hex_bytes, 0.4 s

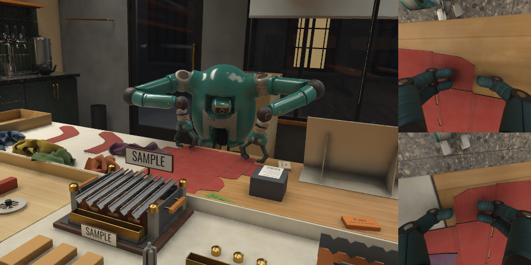R -45 527 1613, 14 99 -7, 88 -16 -45, 39, tips 0 -28 129, 12 28 130, -12 28 130. L 273 527 1451, -15 99 8, 88 17 -45, 39, tips 0 28 128, 12 -28 131, -12 -28 131. Base. Camera 530, 1 26 96, 100 -4 0

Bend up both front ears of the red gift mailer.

7FC8A5828800800800AE08007F480D800800800800800800804765828800800800ADD800800800800800800800800800800800800
